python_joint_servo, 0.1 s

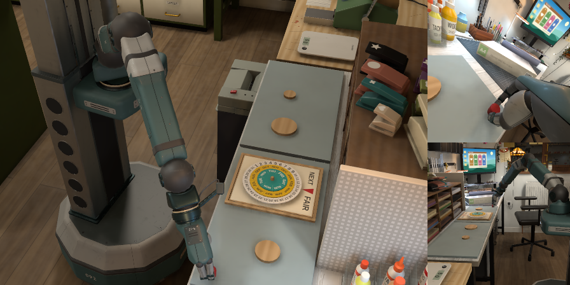R joints 44 48 80 11 20, 588 -471 31, 20 9 -98, 51 -86 2, 7, tips 15 31 124, 15 62 125, 7 44 73. Torso joints 488. Camera 853 -1060 1002, -30 68 -67, 92 40 0
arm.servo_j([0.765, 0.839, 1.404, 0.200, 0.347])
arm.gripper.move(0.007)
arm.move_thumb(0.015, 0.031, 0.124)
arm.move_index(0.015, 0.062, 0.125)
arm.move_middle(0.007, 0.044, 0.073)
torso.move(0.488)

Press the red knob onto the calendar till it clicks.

arm.gripper.move(0.000)
arm.move_thumb(0.019, 0.066, 0.107)
arm.move_index(0.022, 0.028, 0.107)
arm.move_middle(0.007, 0.044, 0.070)
